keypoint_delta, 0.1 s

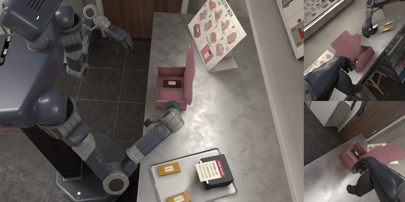R 111 1006 586, 21 97 11, -10 -9 99, 50, tips 15 14 125, 21 79 125, 4 80 126, -13 79 121, -28 82 109. L -132 937 933, 23 97 -11, -87 25 41, 50, tips 15 -15 124, 21 -79 126, 4 -80 125, -12 -80 121, -28 -82 109. Base. Camera 1130, 2 83 56, 100 -2 0

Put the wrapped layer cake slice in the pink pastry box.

R496502443499499503496501494t500500500i500500500m500501500r500500500l500500500 L500500500504499498496501502t500500500m500501500l500501500 B500500500
